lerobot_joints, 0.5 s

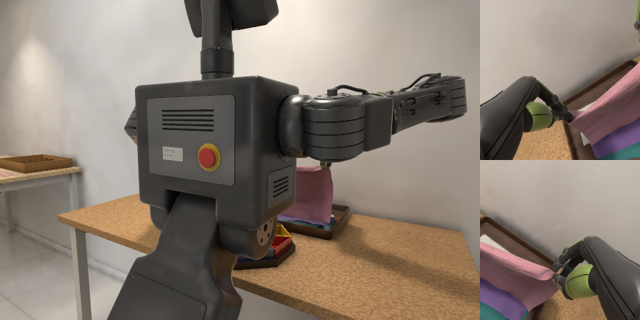R joints 102 32 -101 105 -127 66 -98, 561 -64 222, 16 7 -98, 98 6 17, 0, tips 15 44 122, 24 57 125, 3 57 124, -10 43 56, -22 42 51. L joints 56 31 -44 112 30 -91 51, 552 125 214, 20 -8 -98, -98 1 -20, 0, tips 10 -53 122, 24 -45 124, 6 -66 123, -10 -43 56, -22 -42 51. Torso joints 415. Base. Camera -436 -342 386, 84 53 -14, 53 -85 1
{"right_j1.pos": 102.4, "right_j2.pos": 31.7, "right_j3.pos": -101.2, "right_j4.pos": 105.0, "right_j5.pos": -126.7, "right_j6.pos": 66.4, "right_j7.pos": -98.3, "right_grip.pos": 0, "right_thumb_x.pos": 15.2, "right_thumb_y.pos": 43.5, "right_thumb_z.pos": 122.2, "right_index_x.pos": 23.9, "right_index_y.pos": 57.4, "right_index_z.pos": 124.9, "right_middle_x.pos": 2.8, "right_middle_y.pos": 56.5, "right_middle_z.pos": 124.2, "right_ring_x.pos": -9.7, "right_ring_y.pos": 42.8, "right_ring_z.pos": 56.0, "right_little_x.pos": -22.1, "right_little_y.pos": 41.5, "right_little_z.pos": 51.4, "left_j1.pos": 56.2, "left_j2.pos": 31.0, "left_j3.pos": -44.3, "left_j4.pos": 112.1, "left_j5.pos": 30.1, "left_j6.pos": -91.4, "left_j7.pos": 50.9, "left_grip.pos": 0, "left_thumb_x.pos": 9.7, "left_thumb_y.pos": -52.6, "left_thumb_z.pos": 122.2, "left_index_x.pos": 23.6, "left_index_y.pos": -44.8, "left_index_z.pos": 123.8, "left_middle_x.pos": 6.2, "left_middle_y.pos": -66.3, "left_middle_z.pos": 123.1, "left_ring_x.pos": -10.3, "left_ring_y.pos": -43.0, "left_ring_z.pos": 56.1, "left_little_x.pos": -21.8, "left_little_y.pos": -41.8, "left_little_z.pos": 50.9, "t1.pos": 414.9, "forward.pos": 0.0, "left.pos": 0.0, "turn_left.pos": 0.0}

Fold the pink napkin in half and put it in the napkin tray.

{"right_j1.pos": 98.6, "right_j2.pos": 28.8, "right_j3.pos": -102.3, "right_j4.pos": 95.9, "right_j5.pos": -127.5, "right_j6.pos": 61.2, "right_j7.pos": -101.9, "right_grip.pos": 0, "right_thumb_x.pos": 19.6, "right_thumb_y.pos": 71.3, "right_thumb_z.pos": 107.2, "right_index_x.pos": 20.2, "right_index_y.pos": 41.9, "right_index_z.pos": 118.3, "right_middle_x.pos": 4.8, "right_middle_y.pos": 42.1, "right_middle_z.pos": 116.2, "right_ring_x.pos": -9.8, "right_ring_y.pos": 42.7, "right_ring_z.pos": 56.2, "right_little_x.pos": -21.8, "right_little_y.pos": 41.5, "right_little_z.pos": 51.4, "left_j1.pos": 55.4, "left_j2.pos": 28.9, "left_j3.pos": -45.5, "left_j4.pos": 102.8, "left_j5.pos": 28.3, "left_j6.pos": -84.2, "left_j7.pos": 47.8, "left_grip.pos": 0, "left_thumb_x.pos": 19.6, "left_thumb_y.pos": -83.0, "left_thumb_z.pos": 104.4, "left_index_x.pos": 17.0, "left_index_y.pos": -30.3, "left_index_z.pos": 115.7, "left_middle_x.pos": 5.6, "left_middle_y.pos": -54.0, "left_middle_z.pos": 119.5, "left_ring_x.pos": -10.4, "left_ring_y.pos": -43.3, "left_ring_z.pos": 55.9, "left_little_x.pos": -21.2, "left_little_y.pos": -41.0, "left_little_z.pos": 51.2, "t1.pos": 414.9, "forward.pos": 0.0, "left.pos": 0.0, "turn_left.pos": 0.0}
